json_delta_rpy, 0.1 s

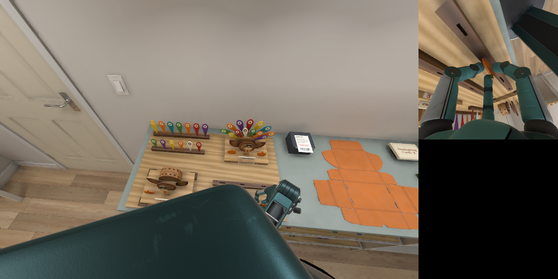R 340 214 62, -33 10 -94, -94 -17 31, 18, tips 0 -17 152, 15 9 153, -15 9 152. Base. Head 73 54. Camera 51 71 849, 17 57 -80, 96 -29 0

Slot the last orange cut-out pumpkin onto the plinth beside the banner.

{"arm": {"position": {"x": -0.1, "y": -0.1, "z": -0.4}, "grip": 0.08, "thumb": {"thumb_x": 0.0, "thumb_y": 4.9, "thumb_z": 0.0}, "index": {"index_x": -3.7, "index_y": -3.4, "index_z": 0.0}, "middle": {"middle_x": 3.7, "middle_y": -2.4, "middle_z": 0.0}}}
